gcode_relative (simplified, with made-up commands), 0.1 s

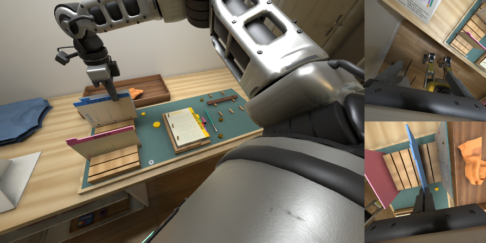R 525 -108 168, 0 1 -100, 93 -36 0, 2. L 299 248 363, 0 0 -100, 0 -100 0, 110. Base. Head -41 48. Camera 100 -52 428, 51 -45 -74, -66 -75 0

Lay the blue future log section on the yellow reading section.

T1 G91 G1 X-5.9 Y-14.9 Z24.4 A0.0 B0.0 C0.0 S0.0
